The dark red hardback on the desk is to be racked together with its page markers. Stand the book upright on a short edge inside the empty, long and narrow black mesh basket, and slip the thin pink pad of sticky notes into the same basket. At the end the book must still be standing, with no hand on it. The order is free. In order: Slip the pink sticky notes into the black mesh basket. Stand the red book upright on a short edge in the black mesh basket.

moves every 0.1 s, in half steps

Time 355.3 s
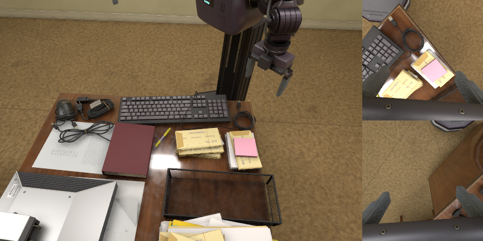C549 R424622522500600500567500426110e462548587 L567638409500600500567500426110e629552452

R500500502 L500498502500500500490
L501506498499504502500
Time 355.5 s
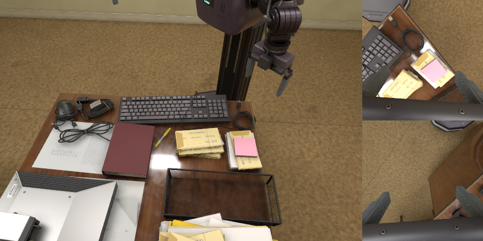C549 R424622522500600500567500426110e462548587 L567638409500600500567500426110e629552451

L501516489498510507500
R502498501 L503530481495516514500
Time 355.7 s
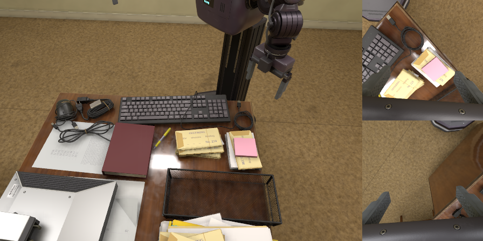C549 R423622522500600500567500426110e462548587 L567641408497600499563501422100e630554451

L503540470493524520500
L504546466491528523500
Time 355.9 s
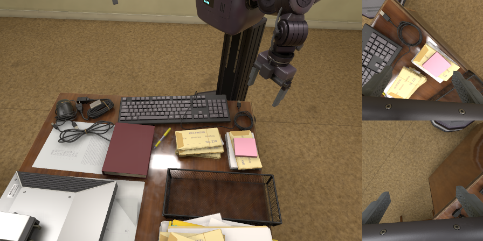C549 R424622522500600500567500426110e462548587 L567646404488599497555504416100e634558451

L502548467491528523500
L502546467491528523500
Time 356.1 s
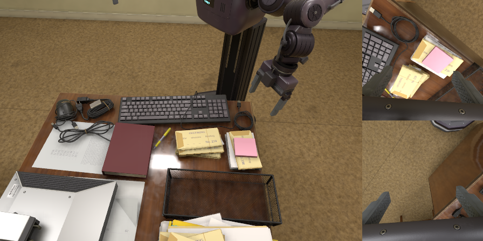C549 R424622522500600500567500426110e462548587 L568651400479598496545506411100e637562451

L502546467491528523500
L502546468491528523500
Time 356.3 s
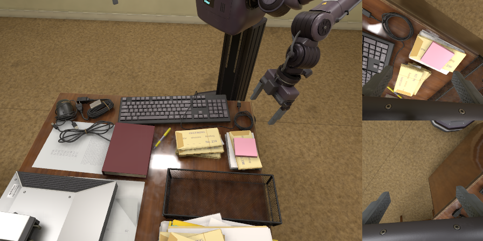C549 R424622522500600500567500426110e462548587 L568656396470595496534507406100e639565450

L502546468489528523500
L502546468489528523500
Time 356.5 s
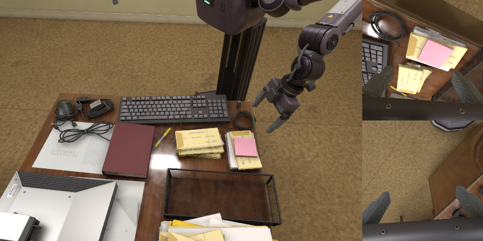C549 R424622522500600500567500426110e462548587 L568662392461592496524506403100e641568450

L503546470491528523500
L503544470491528523500
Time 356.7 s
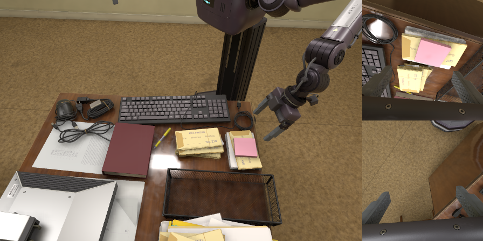C549 R424622522500600500567500426110e462548587 L568667389453588498512505401100e641571448

L502544468491526523500
L502538475492522518500
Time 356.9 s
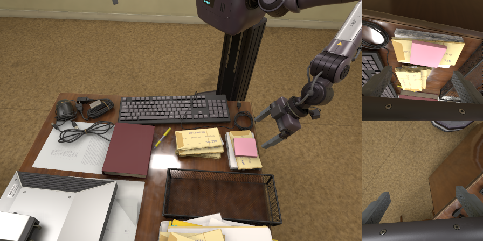C549 R424622522500600500567500426110e462548587 L568672385446584501502502400100e641574445

L504528483493518514500
L502516491496512509500
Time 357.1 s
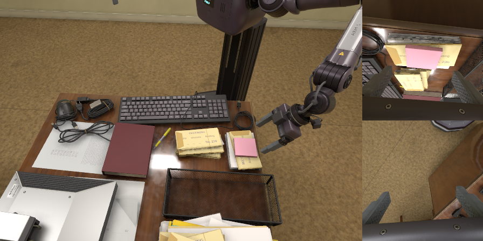C549 R424622521500600500567500426110e462548587 L569675383442581503496500400100e641577442

L500504498
hold
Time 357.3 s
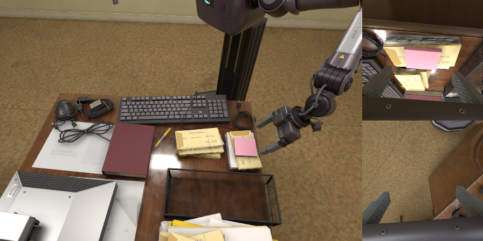C549 R424622522500600500567500426110e462548587 L569675383441581503495500400100e641578441

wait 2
L500498502
hold
L501496504
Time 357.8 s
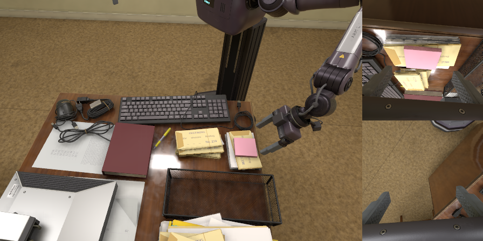C549 R424622522500600500567500426110e462548587 L569675383441581503495500400100e641578441

hold
hold
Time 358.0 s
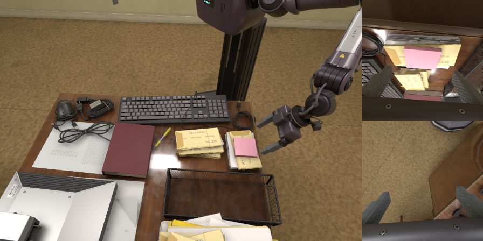C549 R424622522500600500567500426110e462548587 L569675383441581503495500400100e641578441

hold
L493508504
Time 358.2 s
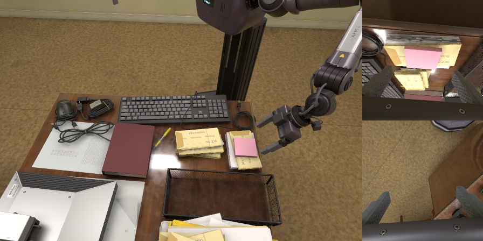C549 R424622522500600500567500426110e462548587 L569675383441581503495500400100e641578441

L485518506
L475530506
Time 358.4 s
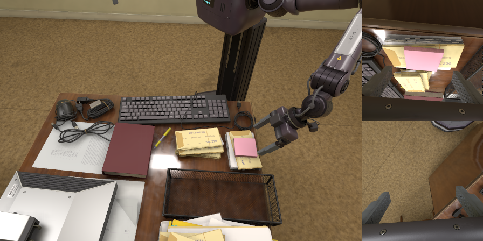C549 R424622522500600500567500426110e462548587 L566678384441581503495500400100e640579440

L470538505500498500500
L472536505
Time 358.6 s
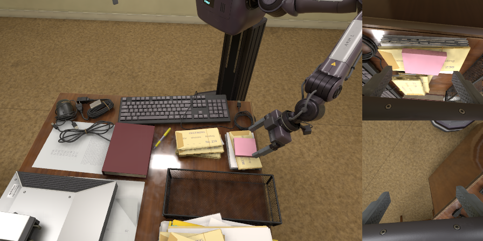C549 R424622522500600500567500426110e462548587 L563683384441581503495500400100e640582438

L476530504
L482522502
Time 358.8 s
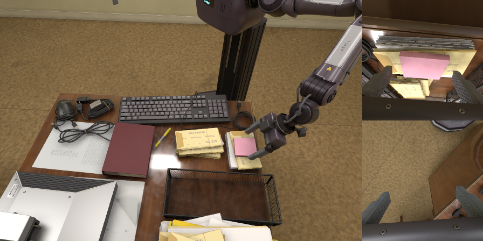C549 R424622522500600500567500426110e462548587 L560686384441581503496500400100e639585436

L486516503
L491510504
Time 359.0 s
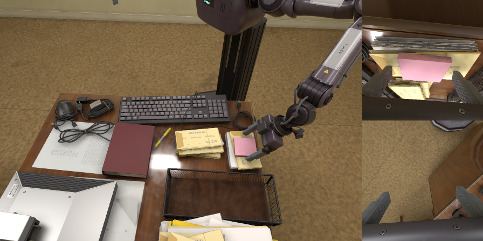C549 R424622522500600500567500426110e462548587 L559687384441581503496500400100e638587434

L495506503
L497502503
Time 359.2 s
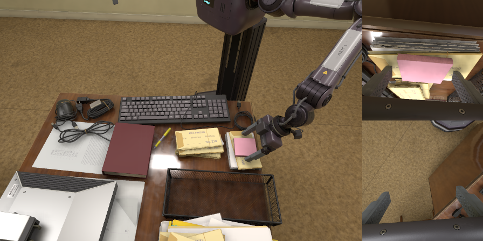C549 R424622522500600500567500426110e462548587 L559688384441581503496500400100e638588434

L499500502
hold
L500498502500500500471
hold
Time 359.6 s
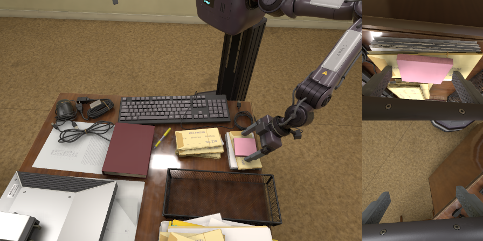C549 R424622522500600500567500426110e462548587 L558688384441581503496500400100e638588434

hold
hold
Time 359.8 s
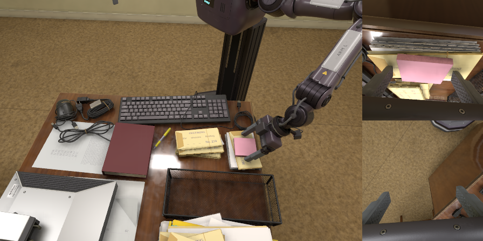C549 R424622522500600500567500426110e462548587 L558688384441581503496500400090e638588434

hold
hold
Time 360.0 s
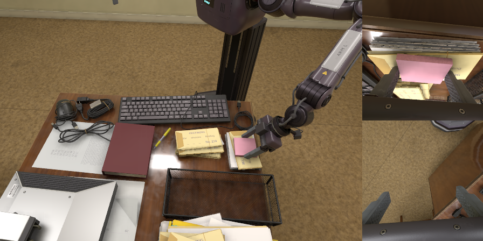C549 R424622522500600500567500426110e462548587 L558688384441581503496500400075e638588434

hold
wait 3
L501488504
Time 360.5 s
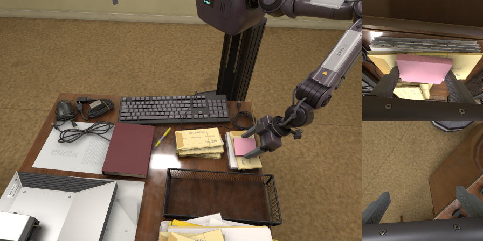C549 R424622522500600500567500426110e462548587 L559688384441581503496501400075e638588434

L500478502498498500500
L498464490498490500500
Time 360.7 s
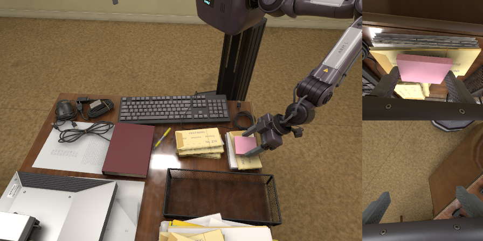C549 R424622522500600500567500426110e462548587 L558686384441581502497500400075e638587435

L497452478500478500500
L494450467500470500500
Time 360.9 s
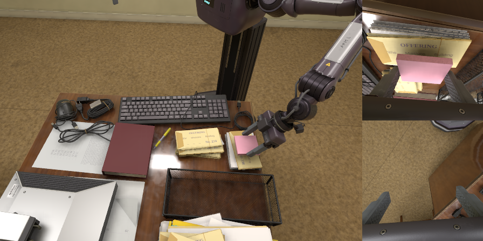C549 R424622522500600500567500426110e462548587 L558680381441581496507500400075e639585436

L494458458500466500500
L494472460500464500500
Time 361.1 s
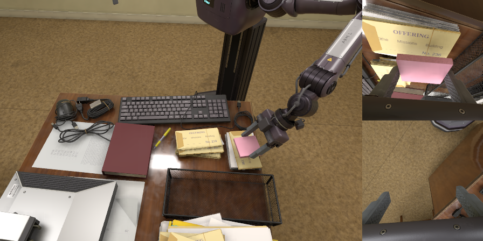C549 R424622522500600500567500426110e462548587 L557676376443581488521500402075e640584437

L495484464500464500500
L496492468500464500500
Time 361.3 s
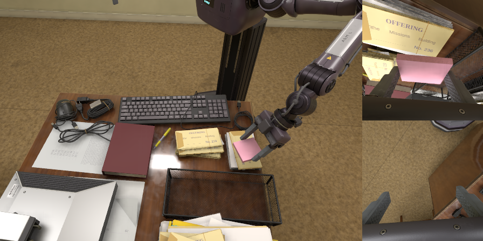C549 R424622522500600500567500426110e462548587 L557675371445581480534500406075e640585437

L496496466498464500500
L495498464498464500500
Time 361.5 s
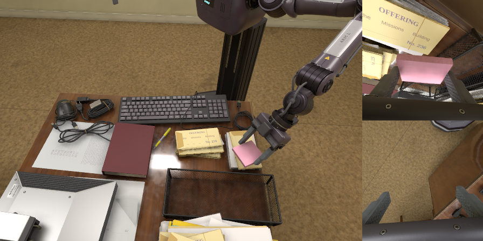C549 R424622522500600500567500426110e462548587 L556675367448581472547500412075e640586437

L497500464500464500500
L497500464500464500500
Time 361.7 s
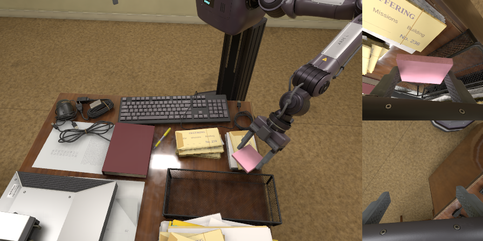C549 R424622522500600500567500426110e462548587 L556675363452581466558500419075e639588435

L497498464500464500500
L499500463500464500500
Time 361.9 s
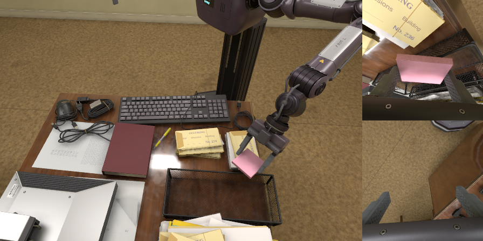C549 R424622522500600500567500426110e462548587 L555676359457581460569500428075e638590433

L498500466498464500500
L498498466498464500500
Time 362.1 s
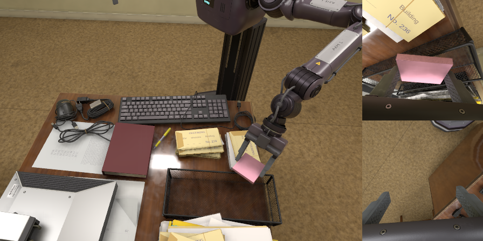C549 R424622522500600500567500426110e462548587 L555676355463581454579500438075e637594431

L498498466500464500500
L498500466500464500500
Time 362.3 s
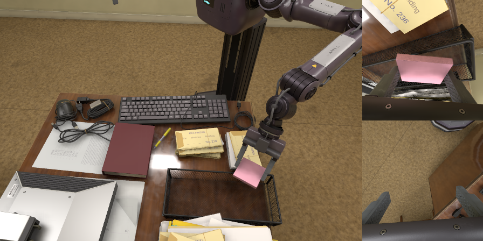C549 R424622522500600500567500426110e462548587 L555676350470581449586501450075e635597429

L498500466500464498500
L500498465500464498500
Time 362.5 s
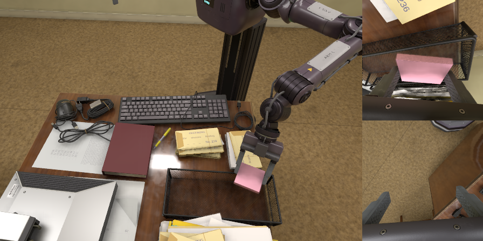C549 R424622522500600500567500426110e462548587 L555676346478581446592500462075e632602426

L500498465500464500500
L500500467500464500500
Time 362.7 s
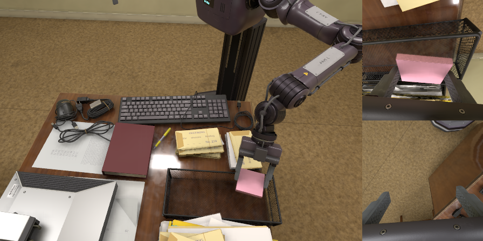C549 R424622522500600500567500426110e462548587 L555676342485581443597500475075e628607423

L499498469498466500500
L498498476498472500500
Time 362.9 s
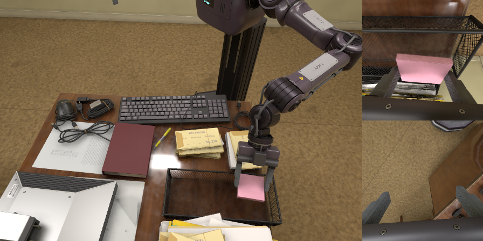C549 R424622521500600500567500426110e462548587 L555677338492581442599500487075e624612421

L500498484500480500500
L500498494500490500500
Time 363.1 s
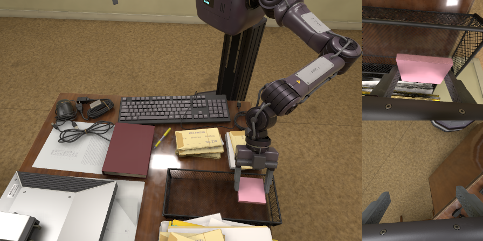C549 R424622522500600500567500426110e462548587 L554677337496581442600500494075e621615419

hold
hold
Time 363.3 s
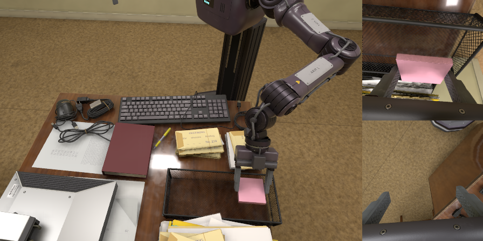C549 R424622522500600500567500426110e462548587 L554677337496581441600501494075e620615419

L501498504500500498500
L500498502
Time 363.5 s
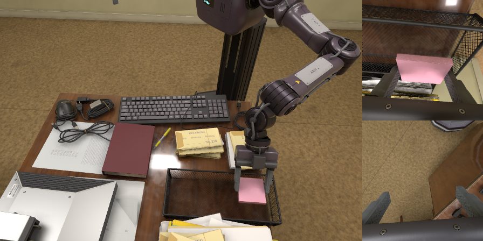C549 R424622522500600500567500426110e462548587 L554677337497581441600500494075e620615419

L500504502
L501516504
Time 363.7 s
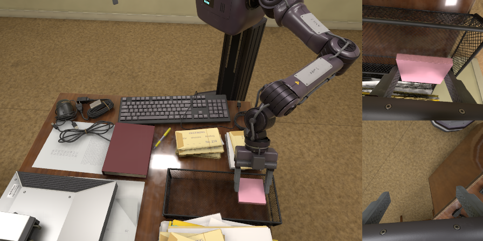C549 R424622522500600500567500426110e462548587 L555678337497581441600500494075e620616419

L501532504
L501544504
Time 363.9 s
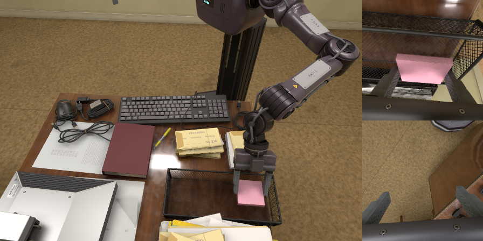C549 R424622522500600500567500426110e462548587 L555682337497581441600500494075e620616419

L501548504
L501546504
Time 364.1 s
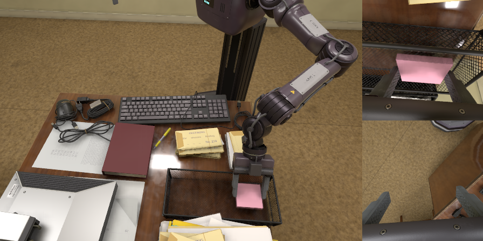C549 R424622522500600500567500426110e462548587 L555688337497581441600499494075e620618419

L499536504
L499522504
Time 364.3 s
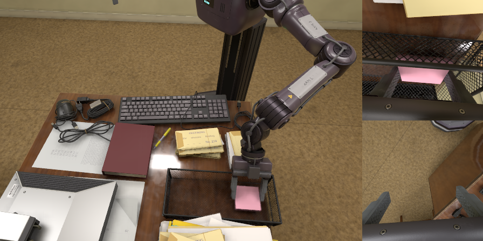C549 R424622522500600500567500426110e462548587 L554692337497581441600500494075e619619419

L501512504
L500508502
